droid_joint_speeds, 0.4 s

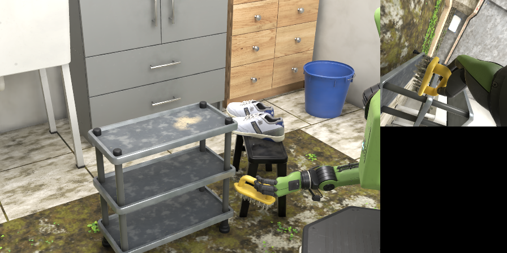R joints -35 27 116 7 -58, 405 -258 280, 91 -38 -18, 40 91 7, 18, tips 15 28 125, 21 61 126, 4 60 125, -12 54 121. Torso joints 128. Camera 312 1172 1217, 21 -87 -45, -97 -23 0

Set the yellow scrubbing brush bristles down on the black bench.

[-0.20, 0.75, -0.20, 0.74, 0.31, 0.97, 0.000, 0.000, 0.000, 0.000, 0.000, 0.000, 0.000, 0.000, 0.000, 0.000, 0.000, 0.000, 0.000]
